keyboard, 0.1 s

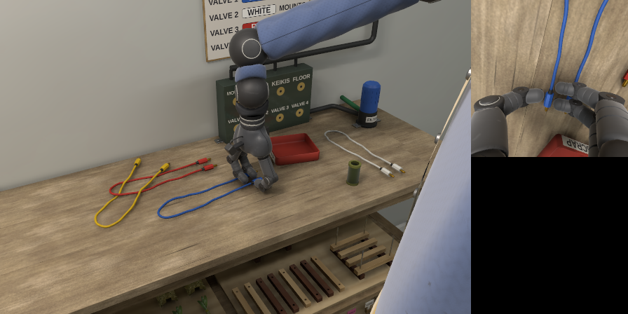R 30 642 931, 1 100 7, -63 -5 77, 16, tips 0 -21 159, 15 19 160, -15 17 159. Camera 650, -1 52 86, 100 3 0

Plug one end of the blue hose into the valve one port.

> x6 index 0 -2 0 middle 0 -2 0
